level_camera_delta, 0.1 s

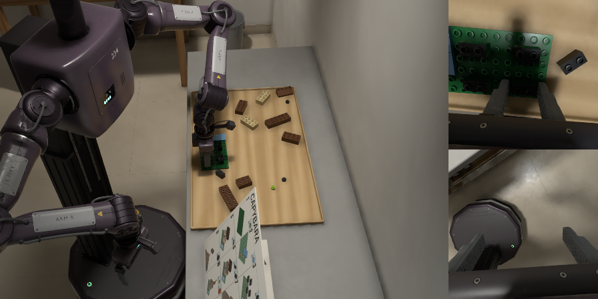R -279 1218 700, 0 100 0, -37 0 -93, 110. L -91 1253 1127, 0 100 0, 8 0 -100, 40. Base. Camera 1286, -2 73 68, 100 3 0

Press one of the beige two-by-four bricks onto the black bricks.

R500500500 L501480501500501500508 B500500500
